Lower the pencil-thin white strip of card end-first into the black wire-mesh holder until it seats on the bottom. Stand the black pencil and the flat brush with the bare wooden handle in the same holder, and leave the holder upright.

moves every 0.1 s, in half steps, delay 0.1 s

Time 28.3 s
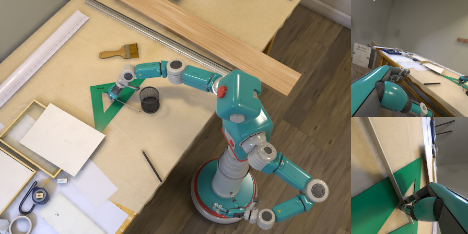C563 R432873462467593519450500413000t510526582i511534583m504529547r494527542l486526537e503833472 L544843341446525580584511553063t510508581i514431582m503430583r492430580l481431568e625836348

R502496498t501508498i501494498m500500498r500501499
R500488498500498500500l501500499
R496470498500496502500
R490448495501494506500i501492497r500500499
R489426491503490512500t501507497
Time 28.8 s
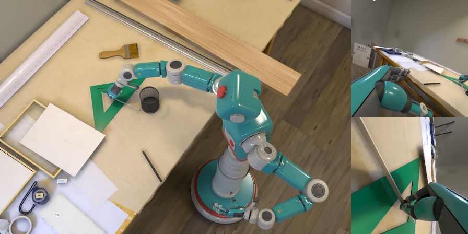C563 R431870461467592518451500413000t510527582i511535583m504529545r494528540l486527536e502832471 L544843341446525580584511553063t510508581i514431582m503430583r492430580l481431568e625836348

R489408487504484521500
R494404485503480527500t501508497m500500499
R500408482505476529500
R504416482505476529500
R508426481505474531500i502492497r500500499
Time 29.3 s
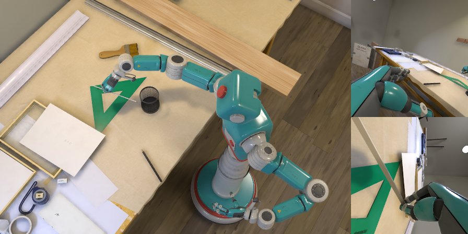C563 R428848458448584515465495406000t509527582i511534583m504529544r494527540l486526536e502825473 L544843341446525580584511553063t510508581i514431582m503430583r492430580l481431568e625836348

R512432481505474531500t502509497l500500499
R514438481505476531500
R516440482505476531500i500491497
R520444484505474531500m500500499
R522448482505474531500i500490496
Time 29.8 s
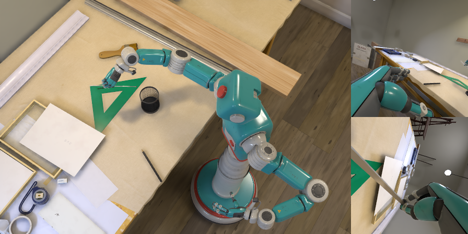C563 R429830453425566504489493401000t509528582i512535583m504529544r494527539l486526535e505823477 L544843341446525580584511553063t510508581i514431582m503430583r492430580l481431568e625836348

R526452483505476529500l500501500
R528454483505476529500
R532456483505474531500t503510496r500501499
R538462482505474531500
R544468483505474531500
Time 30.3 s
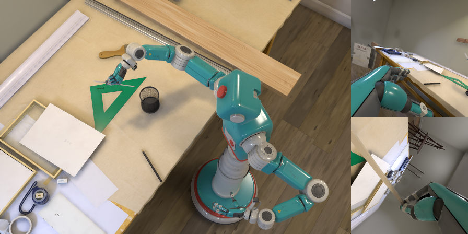C563 R435816448411543487514498401000t509527582i511534583m504529543r494528538l486527535e508822481 L544843341446525580584511553063t510508581i514431582m503430583r492430580l481431568e625836348

R554474484505476531500
R566480483505476529500
R576494484505478525500
R584508487504482521500
R573514492502488514500
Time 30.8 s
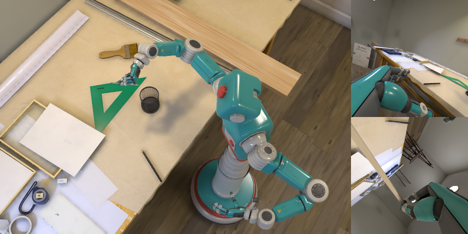C563 R450810443407520468534509406000t509527582i511534583m504529543r494528538l486527535e518821490 L544843341446525580584511553063t510508581i514431582m503430583r492430580l481431568e625836348

R551514496
R528510497
hold
hold
hold
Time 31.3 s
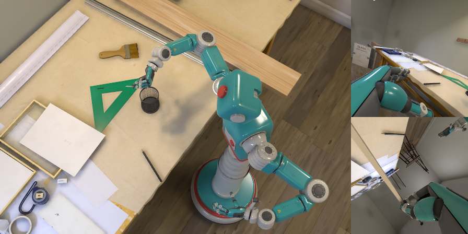C563 R462813441408515464538512408000t509527582i511534583m504529543r494528538l486527535e530817496 L544843341446525580584511553063t510508581i514431582m503430583r492430580l481431568e625836347

hold
R506506499496498502500
R510518499492496503500
R512534499487496505500
R514550502486496502500
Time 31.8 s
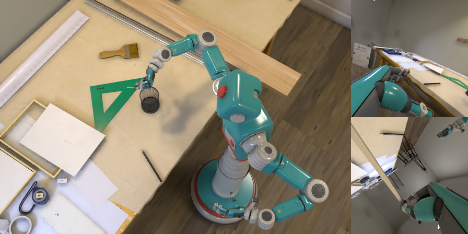C563 R463816441409512461540509409000t509527582i511534583m504529543r494528538l486527535e531817496 L544843341446525580584511553063t510508581i514431582m503430583r492430580l481431568e625836347

R514562504490498501500
R511566505
R511566507502500498500
R511564509504500498500
R509558509504500498500
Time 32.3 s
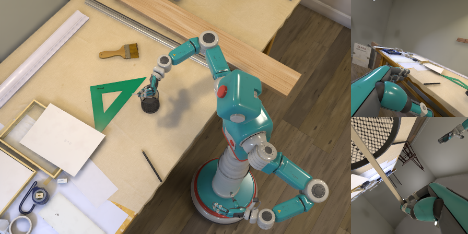C563 R465832442409510460541504409000t509527582i511534583m504529543r494528538l486527535e535820498 L544843341446525580584511553063t510508581i514431582m503430583r492430580l481431568e625836347

R509550509
R509538507502500498500
R507528507
R504518504
R502510502502500500500
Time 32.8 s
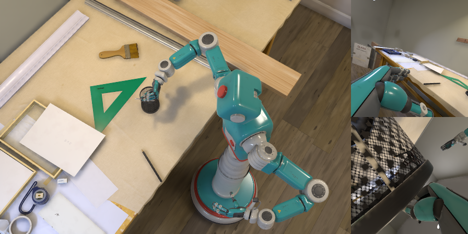C563 R467843444409512460541505409000t509527582i511534583m504529543r494528538l486527535e536823498 L544843341446525580584511553063t510508581i514431582m503430583r492430580l481431568e625836347

hold
hold
Rt504510496
hold
hold
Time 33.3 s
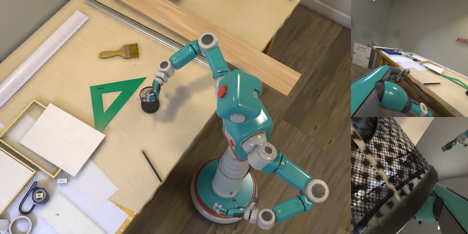C563 R467844444409512460541506409000t510527582i511534583m504529543r494528538l486527535e535823498 L544843341446525580584511553063t510508581i514431582m503430583r492430580l481431568e625836347

hold
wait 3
Rt502505498i501495498
Rt499500500i500499500
Rt500498500i500502500
Rt500496500i499504500
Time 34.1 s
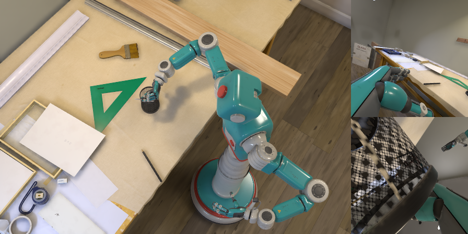C563 R467844444409512460541506409000t510527582i511535583m504529543r494528538l486527535e535823498 L544843341446525580584511553063t510508581i514431582m503430583r492430580l481431568e625836347

Rt501490500i499512500m500500502r500500501l500500501
Rt501489500i499514499m500500504r500499503l500500502
Rt500493500i499509499m500500504r500500503l500499503
Rt500498500i500503499m500500501r500499504
Rm500500501r500499502
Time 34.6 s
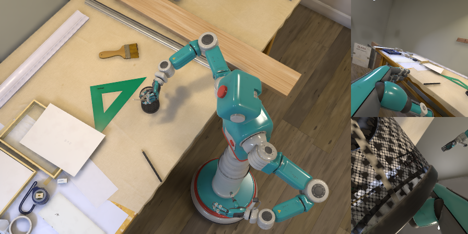C563 R467844444409512460541506409012t510516582i510547583m504529546r494528540l486527537e535823498 L544843341446525580584511553063t510508581i514431582m503430583r492430580l481431568e625836347

Ri500499500m500500501r500499502l500499502
Rm500500502
hold
hold
R517490508m500500501
R535478514
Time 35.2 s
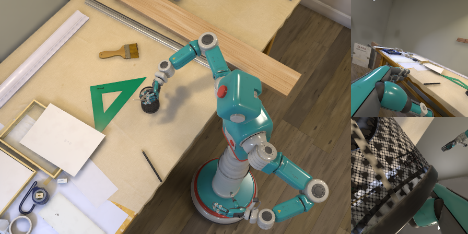C563 R467844444409512460541506409011t510516582i510546583m504529548r494527543l486526539e535823498 L544843341446525580584511553063t510508581i514431582m503430583r492430580l481431568e625836347

R554468520e563492511
R562464523
R543476515
R516490504500500500500
hold
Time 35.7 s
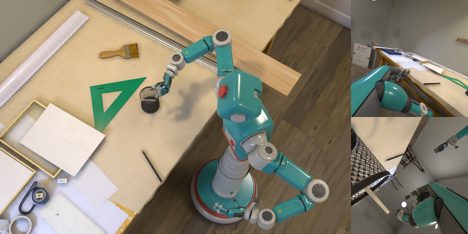C563 R479837449409512460541506409011t510516582i510546583m504529549r494527543l486526539e549820500 L544843341446525580584511553063t510508581i514431582m503430583r492430580l481431568e625836347

hold
hold
hold
R504496502 L504496500
R502484502e500478500 L502486500e500486498
R502470500e498458500 L502470500e500470498
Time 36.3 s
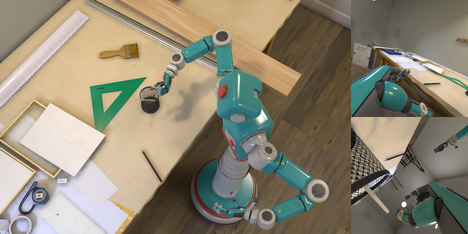C563 R478837449409512460541506409011t510516582i510546583m504529549r494527543l486526539e549820500 L544843341446525580584511553063t510508581i514431582m503430583r492430580l481431568e625836347

R502456500e498446502 L502456500500500502500e502460498
R502446500e498442500 L504446500e502454498
R502450500e498448500 L502450500e502456496
R502458500e498454500 L502458500e500460496
R502460500e498456502 L502460500e500460498
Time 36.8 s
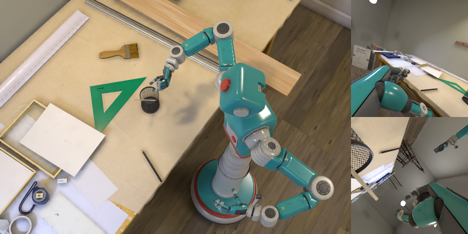C563 R478825449409512460541506409011t510516582i510546583m504529549r494527543l486526539e549807500 L544831341446524580584512553063t510508581i514431582m503430583r492430580l481431568e625826347

R502456500e500452502 L502456500e500458498
R502454500e498450502 L502456500e500456498
R502454500e498448500 L502456500e500456496
R502458500e498452500 L502458500e500458498
R502460500e498456500 L502460500e500460498
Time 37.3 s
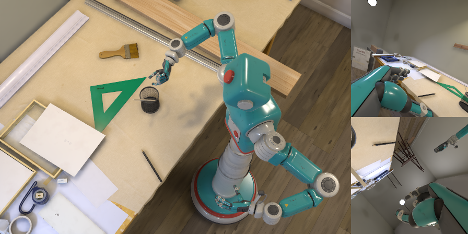C563 R478813449409512460541506409011t510516582i510546583m504529549r494527543l486526539e548794500 L544820341446524580584512553063t510508581i514431582m503430583r492430580l481431568e625814346

R502464500e498456500 L502466500e500464498
R502474500e496462502 L502476500e498470498
Re494476499
hold
hold
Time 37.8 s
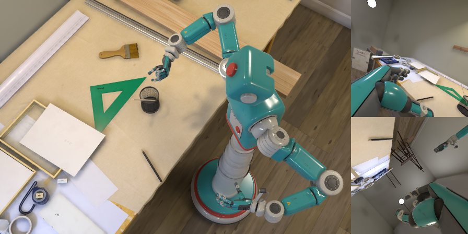C563 R478807449409512460541506409011t510516582i510546583m504529549r494527543l486526539e547784500 L544814341446524580584512553063t510508581i514431582m503430583r492430580l481431568e625806346

hold
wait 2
Rt500497500i500504500
Rt500489500i500512500
Rt500482499i500519498
Rt500480497i500519497
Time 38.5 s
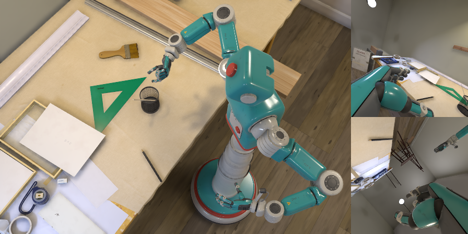C563 R478807449409512460541506409021t510510582i510554583m504529549r494527543l486526539e547784500 L544814341446524580584512553063t510508581i514431582m503430583r492430580l481431568e625806346

hold
Rt500492498
hold
hold
R493500493t500502499i500496498
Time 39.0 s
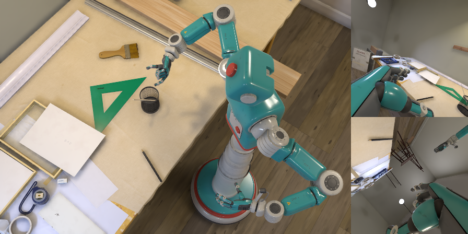C563 R478807449409512460541506409047t510492580i510569580m504529549r494527543l486526539e547784500 L544814341446524580584512553063t510508581i514431582m503430583r492430580l481431568e625806346

R478502483498502498500t500510494i500488493
R456508465497508494500t500511492i500489493
R440514445495514487500t499510494i500490495
R437522429494518481500t500509497i501491499
R445528419492524477500t501512499i501489500
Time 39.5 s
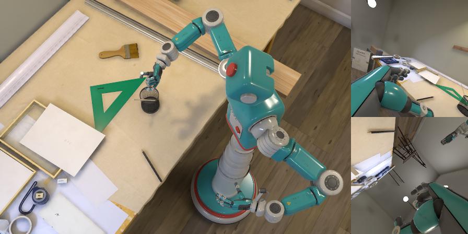C563 R467810440407517466535501406027t510505573i510555573m504529549r494527543l486526539e537788498 L544814341446524580584512553063t510508581i514431582m503430583r492430580l481431568e625806346

R457530419490528477500t500504499i500497499l500500499
R468532424491528475500t500501500i500496500l501500500
R478532427491528473500t500499500i500498500
R484534430491528473500t500501500
R487536432491528475500t500503500
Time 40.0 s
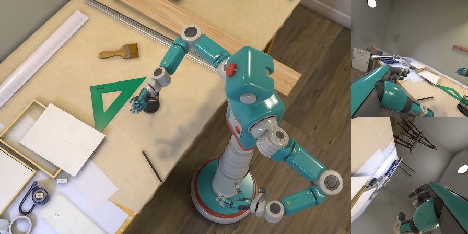C563 R457819420408537487510488401017t510511572i511547573m504529549r494527543l486526539e517799488 L544814341446524580584512553063t510508581i514431582m503430583r492430580l481431568e625806346

R489536436491528475500t501506499i501495498m500500499l500500499e453536434
R493534437491528473500t500504500i500499500m499500500l499500500
R497534439491528473500t500503499i500498499m499500500
R501536440491528473500t500501500i500502501m500500501
R502538442491528475500
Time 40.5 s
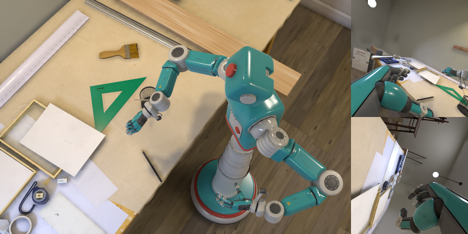C563 R455829403419558505481481404010t511516572i511544572m504529549r494527543l485526539e506809471 L544814341446524580584512553063t510508581i514431582m503430583r492430580l481431568e626806346

R504538444491528475500t500499501l501500500
R506538446491528475500
R510538447491528473500
R512538449489528473500
R515540451489528475500
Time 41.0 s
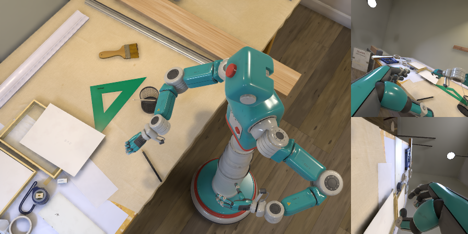C563 R457840388438577518452482414011t511516572i511546573m504529549r494527543l486526539e503817451 L544814341446524580584512553063t510508581i514431582m503430583r492430580l481431568e626806346

R519542454491528475500
R523544456491528473500
R529544459489528473500
R538548462489528475500
R548550469491526475500
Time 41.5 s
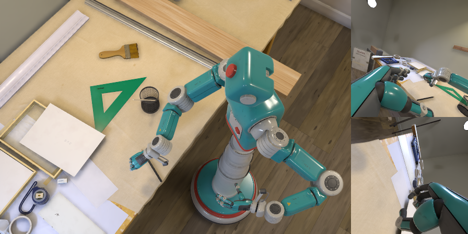C563 R463852376464591523428489431011t511516572i511546573m504529549r494527543l486526539e506821433 L544814341446524580584512553063t510508581i514431582m503430583r492430580l481431568e626806346

R561552481492524477500
R569552492492522479500
R568542503494516485500
R557530512497508492500e515522512
R533516512498504496500
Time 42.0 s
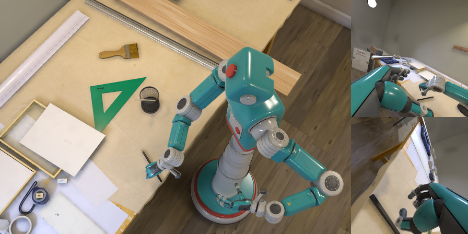C563 R479865372485596522416499446011t511516572i511546573m504529549r494527543l486526539e514827426 L544814341446524580584512553063t510508581i514431582m503430583r492430580l481431568e626806346

R513504508
hold
hold
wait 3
R499498506
hold
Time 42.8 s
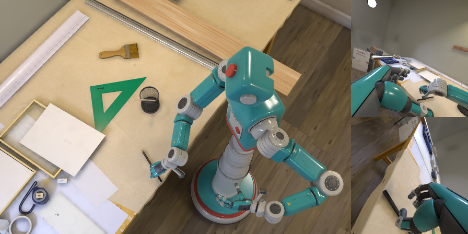C563 R482867373487597522415500447011t511516573i511546573m504529549r494527543l486526539e514829428 L544814341446524580584512553063t510508581i514431582m503430583r492430580l481431568e626806346

hold
R502500502
hold
R502502502
R502506502
R502516502
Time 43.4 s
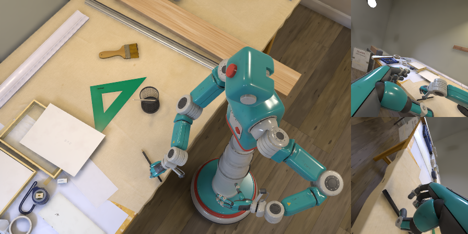C563 R482867373487597522415500447011t511516572i511546573m504529549r494527543l486526539e514829428 L544814341446524580584512553063t510508581i514431582m503430583r492430580l481431568e626806346

R502526502500502500500
R502530502
R502528502
R502522504
R502512504
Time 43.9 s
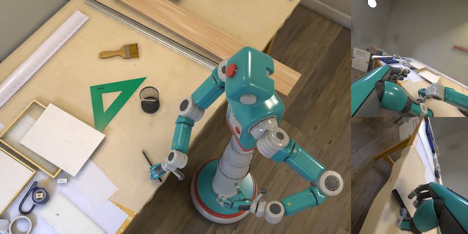C563 R482873373487597522414500448011t511516572i511546573m504529549r494527543l486526539e517830426 L544814341446524580584512553063t510508581i514431582m503430583r492430580l481431568e626806346

R502506502
hold
hold
Rt501500500i500501501
hold
Rt501506500i500496501
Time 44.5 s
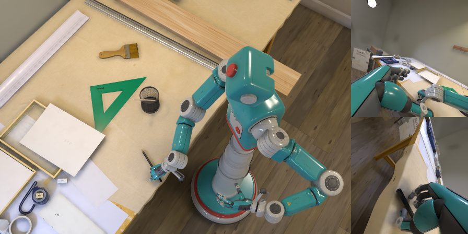C563 R482875373487597522414500448011t510516572i511545572m504529549r494527543l486526539e517830426 L544814341446524580584512553063t510508581i514431582m503430583r492430580l481431568e625806346

Rt501505500
hold
R502502504500500500500t500502500i500495500
L502498504
Rt500497500i501496500
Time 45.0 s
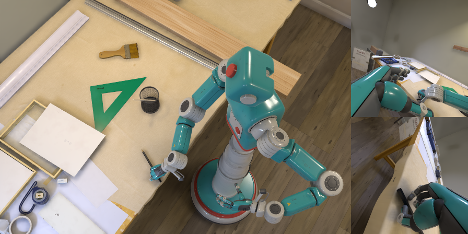C563 R482875373487597522414500448004t511521572i512541572m504529549r494527543l486526539e517830426 L544814341446524580584512553063t510508581i514431582m503430583r492430580l481431568e625806346

Ri500496501
hold
Ri500496501
Ri500496501
R504502504
Rt500503500i500500501
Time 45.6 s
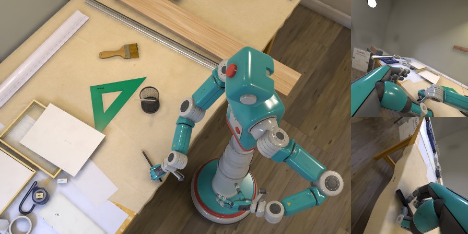C563 R482875373487597522414500448004t511518572i512535572m504529549r494527543l486526539e517830426 L544814341446524580584512553063t510508581i514431582m503430583r492430580l481431568e626806346

Rt501507499i501498499m500500499l500500499
Rt501508498i501496498m500500498r500500498l500500498
hold
Rm500500498l500500498
Rm500500498r500500498
Rm500500498
hold
R502496504m500500498r500501499l500501499
R502490504
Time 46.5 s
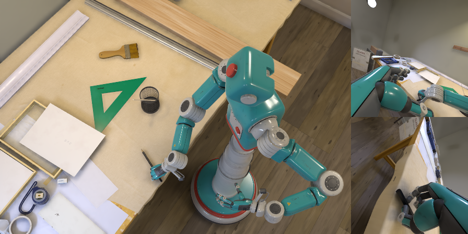C563 R482875373487597522414500448001t511521571i513535572m504529546r494527540l486526536e517830426 L544814341446524580584512553063t510508581i514431582m503430583r492430580l481431568e625806346

R499470508496502500500m500500498
R496444518492506499500t501503499i500497498r499500499
R493420529486510498500
R489406543480514496500m500500501r499500500
R486404553476516495500t500503499r500500501e472484557
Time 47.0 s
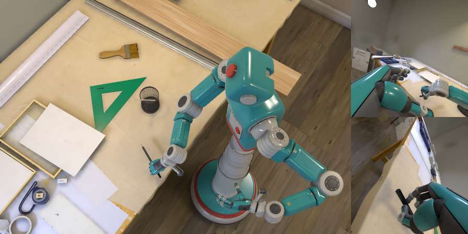C563 R481865376488598517412498452001t511521572i513535572m504529543r493527539l486527536e514830432 L544814341446524580584512553063t510508581i514431582m503430583r492430580l481431568e626806346

R483408561472520495500
R481414564469522493500t500505499i501496498
R481422566467522492500t501505498i501495497m500501500r500500499
R481430566468522495500t501506498i501494497m500501499l500500499
R483436566468522495500t501505498i501495497
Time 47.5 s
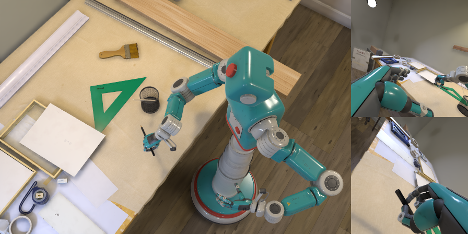C563 R476842390495600493405493469000t511522572i513535573m504529544r493527540l486527536e509827447 L544814341446524580584512553063t510508581i514431582m503430583r492430580l481431568e626806346

R483440566469522493500t500503499i500497498
R481444566469522493500m500499500l500500501
R481446566468522495500m500499501r500500501
R483450566466522494500t501503499
R483454566467524492500
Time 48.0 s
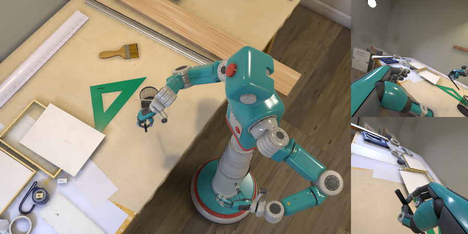C563 R471826407496594465401493491001t511521572i512535573m504529544r493527539l485527535e510824461 L544814341446524580584512553063t510508581i514431582m503430583r492430580l481431568e625806346

R481456566469524493500
R481460564468522495500
R483464565468522495500e516494536
R483468565469522493500
R483470565469522493500
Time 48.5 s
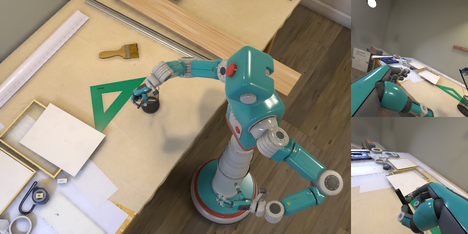C563 R466814423492580440401500513000t512521572i512535572m504529544r493527540l485527536e514823471 L544814341446524580584512553063t510508581i514431582m503430583r492430580l481431568e625806346

R483476565466522494500
R483482565468522495500
R485496561470522495500
R486512555472520495500
R489524541478516496500
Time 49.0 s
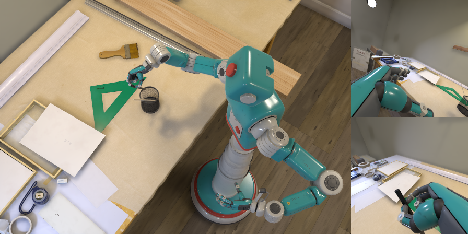C563 R461809439482560422406512531000t512521572i512535572m504529544r493527540l485527536e518824476 L544814341446524580584512553063t510508581i514431582m503430583r492430580l481431568e625806346

R495526526486510496500
R499518512
R502508504498502500500
hold
hold
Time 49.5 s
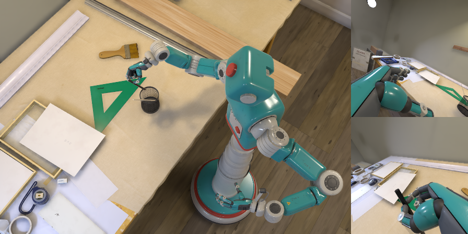C563 R459814445477552417409519537000t512521572i512535572m504529544r493527540l485527536e522828475 L544814341446524580584512553063t510508581i514431582m503430583r492430580l481431568e625806346

hold
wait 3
R504500498
hold
hold
hold
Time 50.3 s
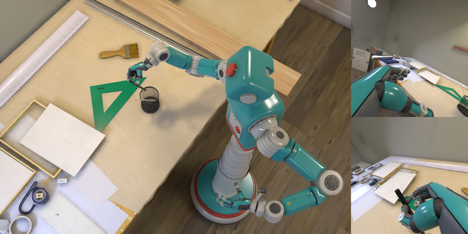C563 R459814445477552417409518537000t512521572i512535572m504529544r493527540l485527536e523829475 L544814341446524580584512553063t510508581i514431582m503430583r492430580l481431568e625806346

R502508502
R504522504502498500500
R508542505t499503499m500500501
R509558507502498500500
R509568507502498500500
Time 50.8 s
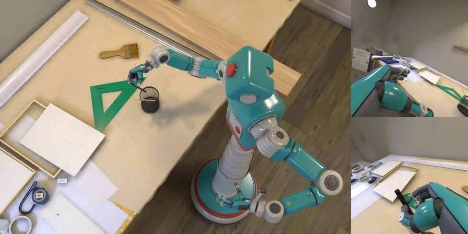C563 R460820445478552418409518536000t511521572i512535572m504529545r493527540l485527536e525831475 L544814341446524580584512553063t510508581i514431582m503430583r492430580l481431568e625806346

R509572509504498498500
R509570509
R509566509502498496500
R509556507
R509544507502500498500
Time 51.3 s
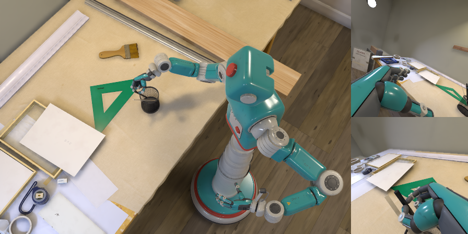C563 R462838447480555419408519535000t510521572i512535572m504529545r493527540l485527536e534837473 L544814341446524580584512553063t510508581i514431582m503430583r492430580l481431568e625806346

R507530507
R506520505
hold
hold
hold
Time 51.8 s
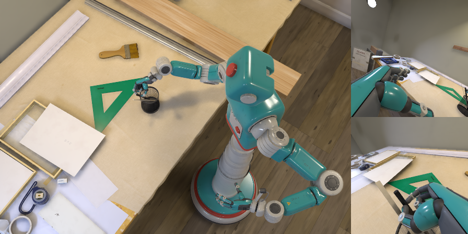C563 R463844448480555419408519535000t510521572i512535572m504529545r493527540l485527536e537839472 L544814341446524580584512553063t510508581i514431582m503430583r492430580l481431568e625806346

Rt500502499i500498499
Rt501500500i500499500
Rt500498500i500502500
Rt500495500i500504500
Rt499492500i499510500m500500501r500500501l500500501
